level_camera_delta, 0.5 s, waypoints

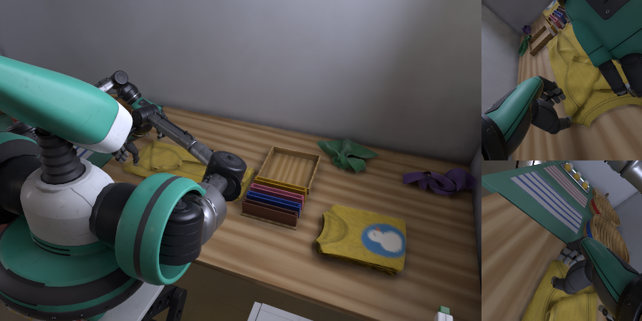R -401 790 942, 0 100 0, -93 0 36, 36, tips 15 21 124, 21 72 125, 4 72 126, -12 73 122, -27 74 109. L -342 788 1080, 0 100 0, -93 0 37, 36, tips 15 -21 124, 21 -72 125, 4 -73 125, -12 -73 122, -27 -75 109. Base. Camera 1680, -2 65 76, 100 3 0

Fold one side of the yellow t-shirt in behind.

R500531507500499500501t500500500i500500500m500500500r500500500l500501500 L504530499500501500501t500500500i500499499r499501500l500500500 B500500500
